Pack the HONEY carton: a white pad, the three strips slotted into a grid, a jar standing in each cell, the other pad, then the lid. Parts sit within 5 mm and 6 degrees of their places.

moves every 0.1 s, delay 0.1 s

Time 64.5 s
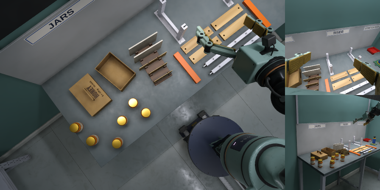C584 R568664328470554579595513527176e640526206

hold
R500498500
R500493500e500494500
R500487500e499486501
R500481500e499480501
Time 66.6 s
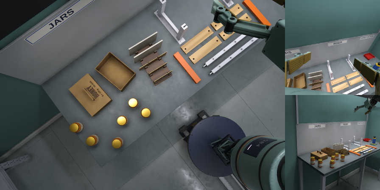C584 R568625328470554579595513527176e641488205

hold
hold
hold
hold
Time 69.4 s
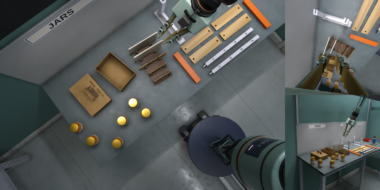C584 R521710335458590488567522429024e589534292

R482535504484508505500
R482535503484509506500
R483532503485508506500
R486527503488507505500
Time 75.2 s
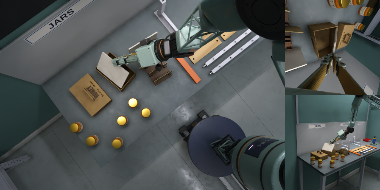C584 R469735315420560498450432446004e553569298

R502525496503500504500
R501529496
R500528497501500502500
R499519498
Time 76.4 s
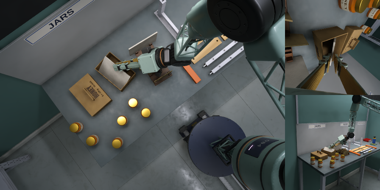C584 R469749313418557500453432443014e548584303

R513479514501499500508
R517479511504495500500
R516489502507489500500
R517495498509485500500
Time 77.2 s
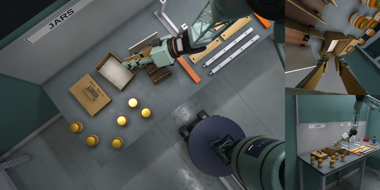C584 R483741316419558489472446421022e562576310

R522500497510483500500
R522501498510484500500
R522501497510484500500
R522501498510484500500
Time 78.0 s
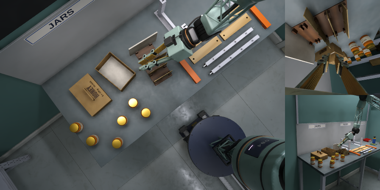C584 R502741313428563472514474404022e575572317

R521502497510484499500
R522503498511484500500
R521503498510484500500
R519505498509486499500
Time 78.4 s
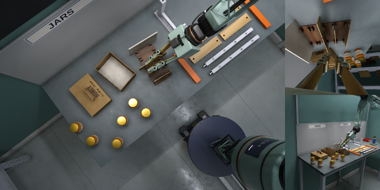C584 R512742312435568467537490408022e579570318

R515506498508488499500
R510506498506490499500
R506505499504493499500
R502504499
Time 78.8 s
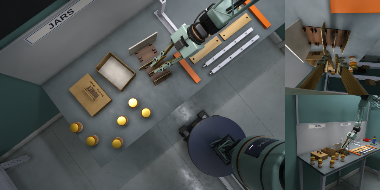C584 R518745312440572464551499414022e581569318

hold
R500500500
hold
R500501500
R497508499
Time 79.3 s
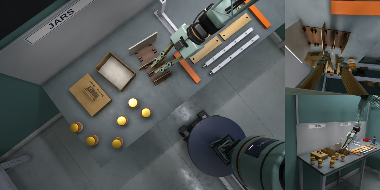C584 R518745311441572464553500415022e581569318

R494516498501500500500
R493522497
R494521496500500500478
R496514497
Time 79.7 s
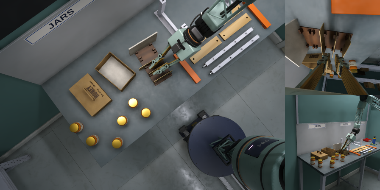C584 R516752310442573464553500415022e578574320

R498507498
hold
hold
hold
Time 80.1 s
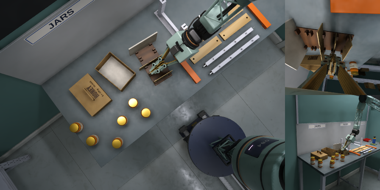C584 R515755310441572464553500415001e576578321

hold
hold
R500491500
R500480500
R500471500
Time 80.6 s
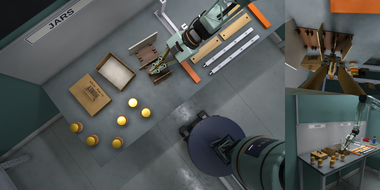C584 R515754310441572464553500415001e576577320

R500468500500500499500
R500476500500506500500
R499485501500513500500
R499490503500518501500
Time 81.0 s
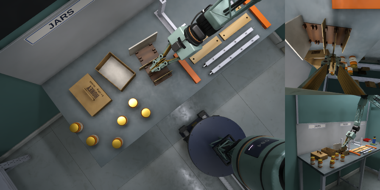C584 R515742310441573466550500413001e579565314

R500490505499519501500
R501491507500519501500
R500492509500519500500
R500494509500519500500
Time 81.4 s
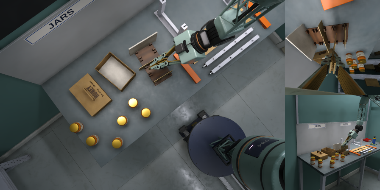C584 R515738312433572484524500403001e580560311

R500495510500519500500
R500497511501519500500
R500498512501519499500
R501498512501520499500
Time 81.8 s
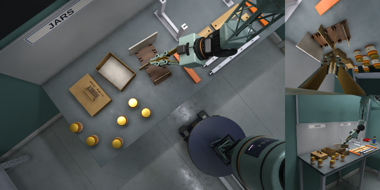C584 R515736317431572505493500400001e576556306

R501499512501520500500
R501500512501520500500
R500500512501520500500
R500500511501520499500
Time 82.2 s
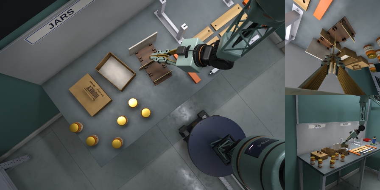C584 R516735321434572521469499405001e572556303

R500501511501520499500
R499501512501520499500
R499501512501520499500
R499502511501521499500
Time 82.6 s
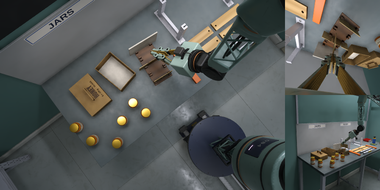C584 R516735326443573538444499417001e563556296

R500503510501521499500
R499504509502519499500
R499504507502516499500
R498504504501512499500
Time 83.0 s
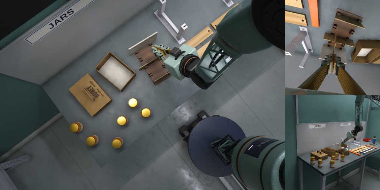C584 R517737331456573553423499436001e553557288

R499504502501509499500
hold
hold
hold
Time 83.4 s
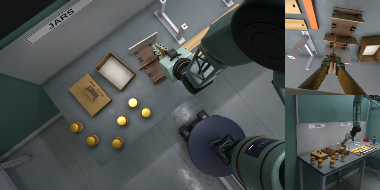C584 R517738332464572559415501447001e547559283

hold
hold
hold
R499505500499500501500
R498511500
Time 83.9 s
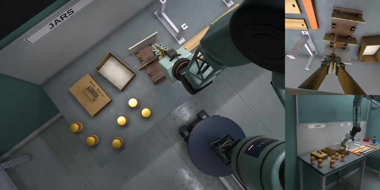C584 R516738332464572559415501447001e547559283

R499516500
R499518500
R500522500
R500527500
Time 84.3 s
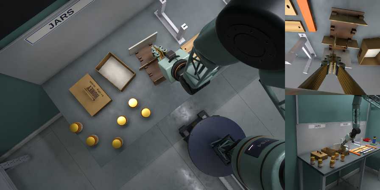C584 R516746332463573558415500447001e543567286

R500525500
R500518500
R501511499
R500505500500501500510
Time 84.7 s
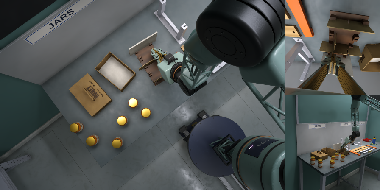C584 R516754332463572558415500447001e540575289

R500502500500501500508
hold
hold
hold
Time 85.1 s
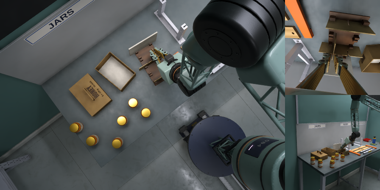C584 R516755332464572559415500448014e539577289

hold
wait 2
R500485500
R500472500500498500508
R502472498499493500500
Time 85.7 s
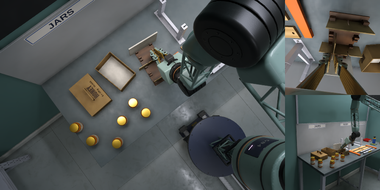C584 R516752332463572559415500447014e542571288

R504485496499487500500
R506492494500482500500
R508494491500480500500
R509495489499480501500
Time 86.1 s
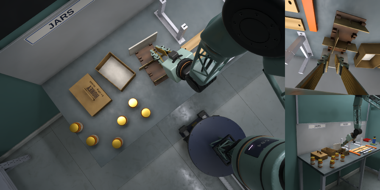C584 R517745330455573552424501435022e549566292

R509497490499479501500
R510498490499479501500
R510498489499479501500
R510498488498479501500
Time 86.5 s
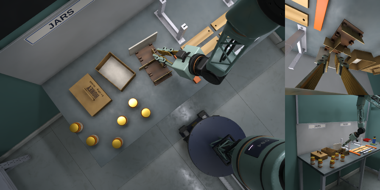C584 R521743326443573538446502416022e562564302

R510499489498479500500
R510500489498479500500
R510500489498479501500
R510500489499479501500
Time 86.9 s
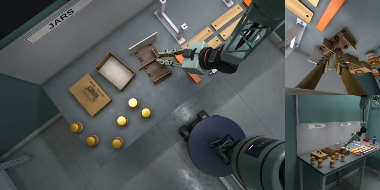C584 R525742321435573520472501404022e576562311

R510500489499480500500
R510500488498480500500
R511500489498479500500
R511501490499479500500
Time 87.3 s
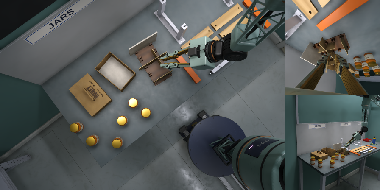C584 R529742316432573501500501400022e586562316

R510502489499480500500
R510503488499480500500
R510504489499480499500
R508505492499482499500
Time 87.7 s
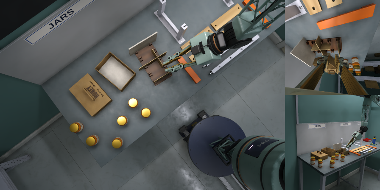C584 R533742311435573481529501404022e592563320

R506506493499484500500
R504507495500488500500
R502505498500492500500
hold
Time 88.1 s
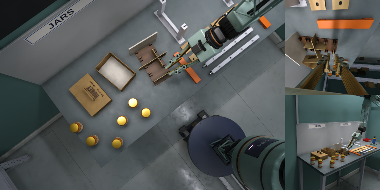C584 R536745308441573466550500413022e592566322

R501501500
hold
hold
R497509499500500499500
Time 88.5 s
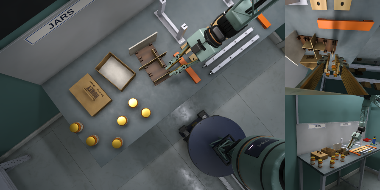C584 R536745308442573464553500415022e592567322

R495517497
R493522495500500499500
R494520496501500499478
R496514498
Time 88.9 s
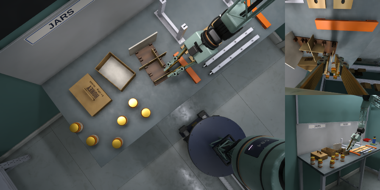C584 R534751307443574464553499415022e589572324

R498507499
hold
R500500500
hold
